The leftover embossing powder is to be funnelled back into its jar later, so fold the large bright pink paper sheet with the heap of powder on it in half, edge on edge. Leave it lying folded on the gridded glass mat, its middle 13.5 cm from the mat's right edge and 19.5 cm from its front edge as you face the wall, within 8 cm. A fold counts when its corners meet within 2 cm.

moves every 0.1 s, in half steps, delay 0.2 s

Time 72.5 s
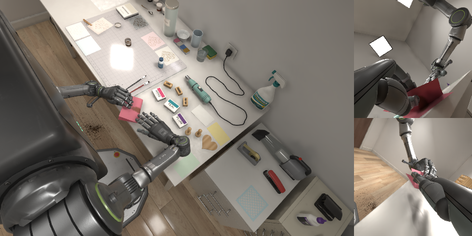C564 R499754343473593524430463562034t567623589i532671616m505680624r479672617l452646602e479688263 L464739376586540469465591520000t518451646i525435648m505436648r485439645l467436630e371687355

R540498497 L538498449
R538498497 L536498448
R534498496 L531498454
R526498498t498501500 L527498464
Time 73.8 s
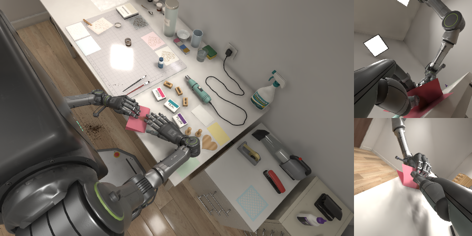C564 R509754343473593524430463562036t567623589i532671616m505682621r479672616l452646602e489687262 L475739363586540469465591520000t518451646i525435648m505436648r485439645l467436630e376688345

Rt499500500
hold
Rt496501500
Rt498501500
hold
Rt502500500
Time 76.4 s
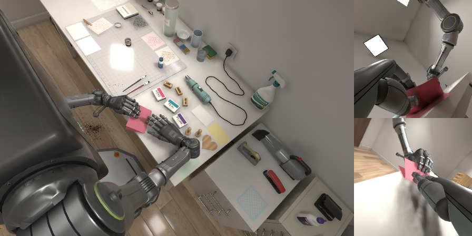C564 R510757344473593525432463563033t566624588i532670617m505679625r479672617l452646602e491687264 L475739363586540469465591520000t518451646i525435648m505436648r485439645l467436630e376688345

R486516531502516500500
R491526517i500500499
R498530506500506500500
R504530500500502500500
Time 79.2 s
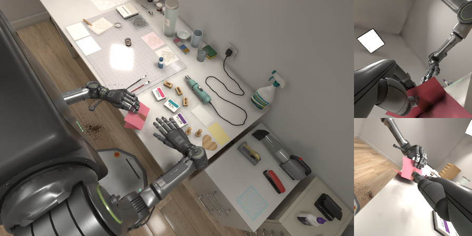C564 R521738326484596522441473576035t566624588i531671616m505682621r479672616l452646602e486689244 L474725365581553474452585523000t518451646i525435648m505436648r485439645l467436630e365686337

R533436404488508493500 L489444535505486514500
R533438404488508493500 L492452531505488512500
R533440408488508493500 L494464524503490508500
R528448422490506493500 L497478514
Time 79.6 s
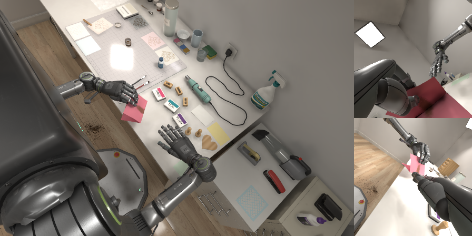C564 R528728310489598516444480581035t566624588i531671616m505682621r479672616l452646602e490688229 L472716371577561482443579521000t518451646i525435648m505436648r485439645l467436630e359684336

R520460439492506495500
R513474463 L498496502500498500500
hold
R500496494498500500500
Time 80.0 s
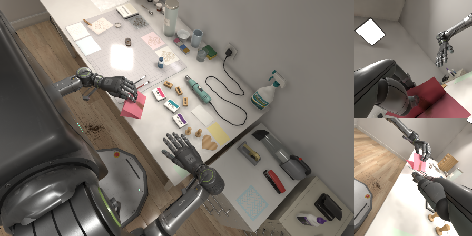C564 R532720299493599512447486584035t566624588i531671616m505682621r479672616l452646602e494685217 L472713373576562484441578520000t518451646i525435648m505436648r485439645l467436630e357683336

hold
hold
hold
hold
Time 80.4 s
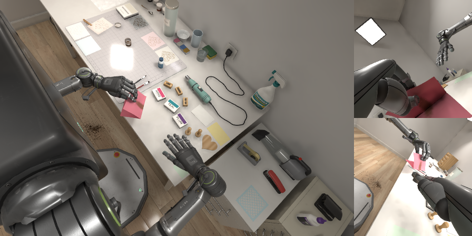C564 R532720298493599512447486584035t566624588i531671616m505682621r479672616l452646602e495685217 L472713374577562484440578520000t518451646i525435648m505436648r485439645l467436630e357683336

hold
L498500500
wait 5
L493498518500496500500
L485498539500490500500
L477496569500482500500
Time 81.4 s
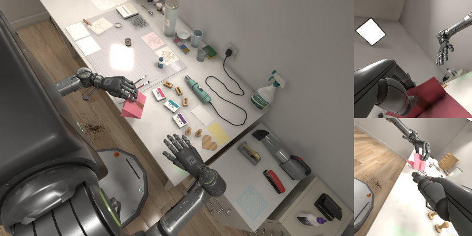C564 R532720298493599512447486584035t566624588i531671616m505682621r479672616l452646602e495685217 L472713374577562485440578520000t518451646i525435648m505436648r485439645l467436630e357683337

L471496590500478500500
L468496604500474500500
L468496610502472500500
R498498498 L468498612502470500500
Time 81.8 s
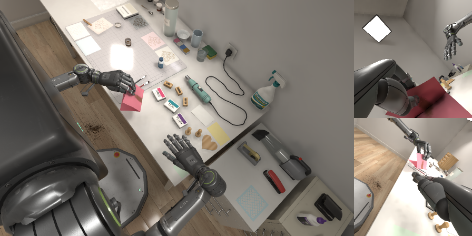C564 R532720298493599512447486584035t566624588i531671616m505682621r479672616l452646602e495685217 L468713387578563493439578513000t518451646i525435648m505436648r485439645l467436630e351681345

R498498498 L470498612502470500500
L472502612502470500500
L474502612502470500500
L476508613500468500500
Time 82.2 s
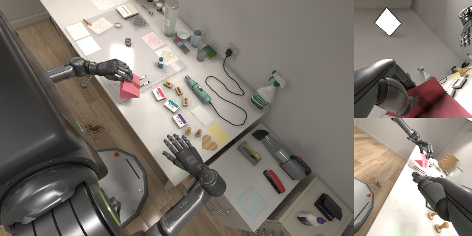C564 R532720298493599512447486584035t566624588i531671616m505682621r479672616l452646602e495685216 L463713407578563505437578503000t518451646i525435648m505436648r485439645l467436630e345678355

L480512613500468500500
L486520613502468500500
L492526612502468500500
L496534610502468500500
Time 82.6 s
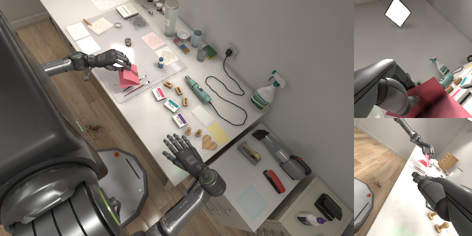C564 R532720298493599511447486584035t566624588i531671616m505682621r479672616l452646602e495685216 L459715426576563518438578492000t518451646i525435648m505436648r485439645l467436630e344676363

L499544604502470500500
L502564586502474500500
L504580562502480502500
L505578536500486502500
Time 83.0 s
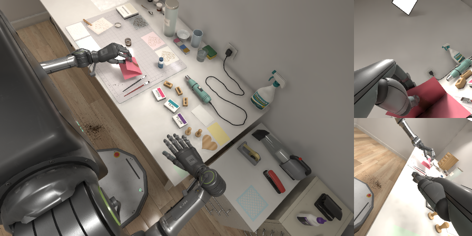C564 R532720298493599511447486584035t566624588i531671616m505682621r479672616l452646602e495685216 L458722444572562530440578483000t518451646i525435648m505436648r485439645l467436630e350678371

L505560516
L502536504
hold
L498504498
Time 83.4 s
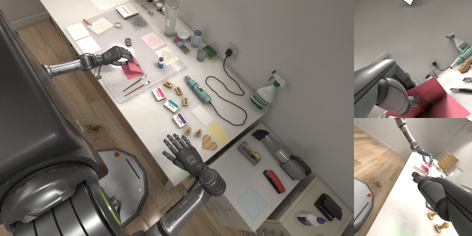C564 R532720298493599511447486584035t566624588i531671616m505682621r479672616l452646602e495685216 L459733449570563534441578479000t518451646i525435648m505436648r485439645l467436630e358680372

hold
hold
Lr500499500
Lt500504501i500496501m500494501r500493500l499494501
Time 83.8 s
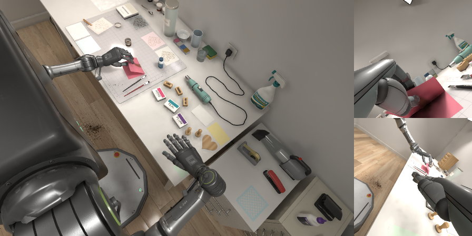C564 R532720298493599511447486584035t566624588i531671616m505682621r479672616l452646602e495685216 L459734449570563534440578479000t518451646i525435648m505436648r485439645l467436630e358680372

Lt500515502i501486501m500487501r500484501l499485501
Lt500522502i500481501m500485500r500481501l500479500
Li500484500m500487500r500487499
Lm500490500r500491499l501491499
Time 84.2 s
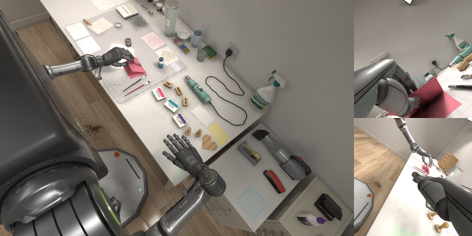C564 R532720298493599511447486584035t566624588i531671616m505682621r479672616l452646602e495685216 L459734449570563534440577479021t518463648i525424649m505425649r485425646l466423631e358680372

Lr500494499l500496500
hold
hold
hold
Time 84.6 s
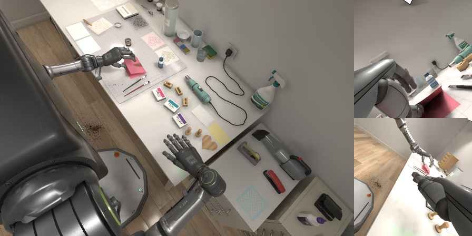C564 R532720298493599511447486584035t566624588i531671616m505682621r479672616l452646602e495685216 L459734449570563534440577479040t518473648i525415649m505415649r485415645l467413630e358680372

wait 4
L498498498
L492500493
L485502489
L473504484
L463506479
L454506475
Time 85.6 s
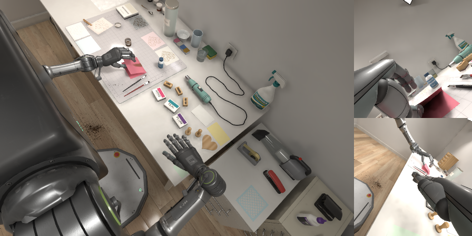C564 R532720298493599511447486584035t566624588i531671616m505682621r479672616l452646602e495685216 L458734448570563534440577479040t518473648i525415649m505415649r485415645l467413630e357680371

L450506470
L448502470
L448496470
L450484470
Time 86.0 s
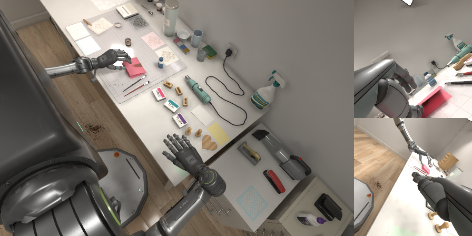C564 R532720298493599511447486584035t566624588i531671616m505682621r479672616l452646602e495685216 L450735444570563535440577479040t518473648i525415649m505415649r485415645l467413630e351679367

L456472473
L463460479
L473458484
L485468491
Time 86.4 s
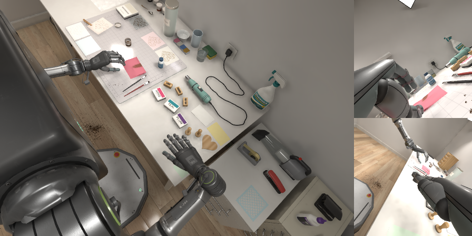C564 R532720298493599511447486584035t566624588i531671616m505682621r479672616l452646602e495685216 L443733440570563535440577479040t518473648i525415649m505415649r485415645l467413630e343676363

L492482493
hold
hold
hold
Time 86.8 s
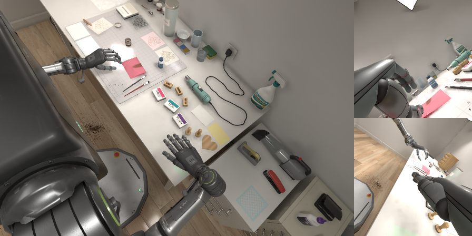C564 R532720298493599511447486584035t566624588i531671616m505682621r479672616l452646602e495685217 L440728438570563534440577479040t518473648i525415649m505415649r485415645l467413630e339674362

L496496498i500501500m500501500
L484478497502502498500t500503500i500497500m500497500r500497500l500497500
L470454494502506498500t500507500i500494500m500494500r500493500l500493500
L453426491502510496500t500510500i500490500m500490500r500490500l501490500
L441404488500514496500t500511500i500489500m500489500r500489500l501489500
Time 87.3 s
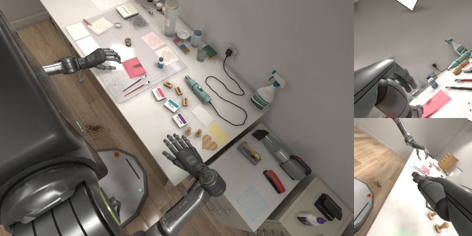C564 R532720298493599511447486584035t566624588i531671616m505682621r479672616l452646602e495685217 L439726438570563534441578480043t518474648i525414649m505414649r485413645l467411630e337672362

L433392487500514496500t500511500i500489500m500489500r500489500l501492500
L435390487502516496500t500511500i500489500m500489500r500490500l500490499
L443406488502514496500m500493500r500493500l500494499
L457426489502510496500
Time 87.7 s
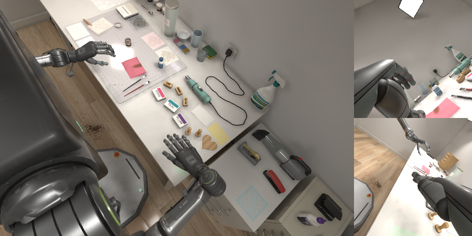C564 R532720298493599511447486584035t566624588i531671616m505682621r479672616l452646602e495685216 L429711436573562529440579484069t518487648i525401649m505401649r485400645l468398630e321660366

L474454492500506496500
L488476495l500499500
hold
hold
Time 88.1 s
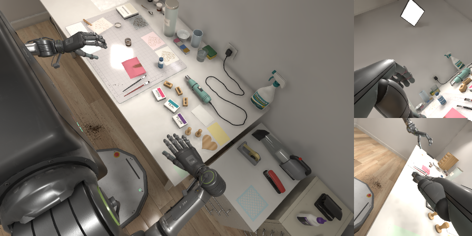C564 R532720298493599511447486584035t566624588i531671616m505682621r479672616l452646602e495685217 L423700435576560526441580488080t518493648i525395649m505396649r485395645l467393629e313651369

hold
hold
hold
hold
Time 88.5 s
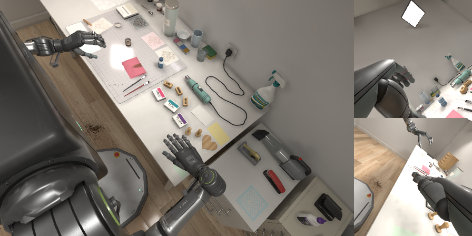C564 R532720298493599511447487584035t566624588i531671616m505682621r479672616l452646602e495685217 L422700435576560525441580488080t518493648i525395649m505396649r485395645l467392629e313651369

hold
hold
hold
hold
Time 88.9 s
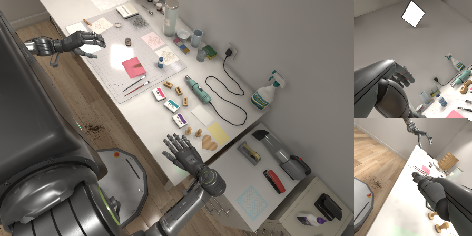C564 R532720298493599511447486584035t566624588i531671616m505682621r479672616l452646602e495685217 L422700435576560525441580488080t518493648i525395649m505396649r485395645l467393629e313651369

done
